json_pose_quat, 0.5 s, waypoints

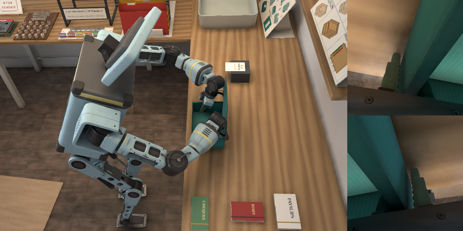R 470 -82 783, -38 3 -93, -7 -100 0, 19. L 495 169 781, -35 3 -93, -7 -100 0, 16. Base. Camera 415 -1178 2265, -4 66 -75, 100 -2 -7
{"right": {"position": [0.470, -0.082, 0.783], "rotation": [0.008, -0.981, 0.035, 0.192], "gripper": 0.019}, "left": {"position": [0.495, 0.169, 0.781], "rotation": [0.007, -0.983, 0.037, 0.180], "gripper": 0.016}, "base": [0.000, 0.000, 0.000]}

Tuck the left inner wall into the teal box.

{"right": {"position": [0.472, -0.082, 0.781], "rotation": [0.007, -0.980, 0.037, 0.195], "gripper": 0.016}, "left": {"position": [0.497, 0.169, 0.779], "rotation": [0.005, -0.982, 0.038, 0.184], "gripper": 0.045}, "base": [0.000, 0.000, 0.001]}
